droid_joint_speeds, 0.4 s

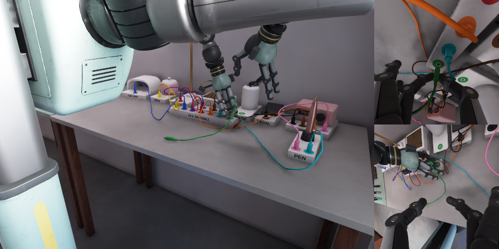R joints 117 80 -104 125 -64 16 -124, 484 -270 1022, 30 46 -84, 1 -88 -48, 40, tips 0 -30 145, 23 102 129, 0 28 147, -23 102 129. L joints 89 -9 -104 45 -58 20 -6, 631 -166 856, 3 -39 -92, 92 37 -13, 4, tips 0 11 143, 23 -78 145, 0 -10 146, -23 -79 145. Torso joints 690. Base. Camera -255 -529 1180, 77 50 -39, 54 -84 -1

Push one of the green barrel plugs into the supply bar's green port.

[0.00, 0.00, 0.00, 0.00, 0.00, 0.00, 0.00, 0.68, 0.000, 0.000, 0.000, 0.000, 0.000, 0.000, 0.000, 0.000, 0.000, 0.000, 0.000, 0.000, -0.04, -0.02, -0.02, -0.03, 0.03, -0.01, -0.01, 1.00, 0.000, 0.000, 0.000, 0.000, 0.000, 0.000, 0.000, 0.000, 0.000, 0.000, 0.000, 0.000, 0.000, 0.000, 0.000, 0.000]
